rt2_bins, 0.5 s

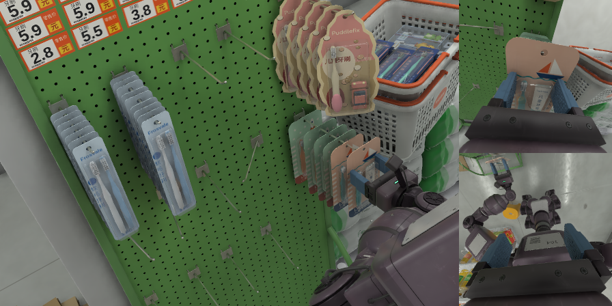R 388 7 1356, 0 0 -100, 0 -100 0, 94. L 557 194 857, 100 4 0, 4 -100 0, 63. Camera -130 787 1721, 71 -29 -64, -51 -84 -18

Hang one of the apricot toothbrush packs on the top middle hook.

0 128 128 128 128 128 128 0 97 161 171 128 128 127 96
